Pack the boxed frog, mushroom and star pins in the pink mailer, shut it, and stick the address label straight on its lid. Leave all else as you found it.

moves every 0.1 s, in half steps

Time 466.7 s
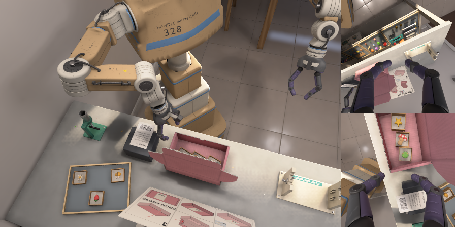C561 R481730357519597487444500417060t500461646i500538646e417647366 L605714381483583447578478441030t500524646i500477647e617661472

L496496504
hold
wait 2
B502502495
B504507485
B508512473
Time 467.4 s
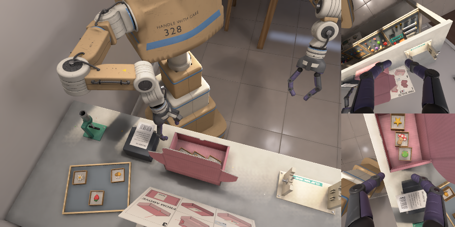C561 R480730357519597487442500418060t500461646i500538646e417647367 L604714379482583447577478440030t500524646i500477647e618661470

B511516462
R502498502 B515520451
B518524441
B520527435
L498496502 B523531426
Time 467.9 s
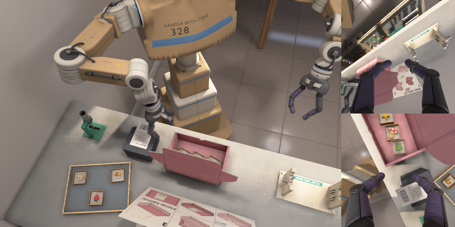C561 R473730358516597484429500430060t500461646i500538646e411647379 L598714358473583451564478427030t500524646i500477647e628661444

B524532422
B525533419
B526534418
B527535416
B526534416
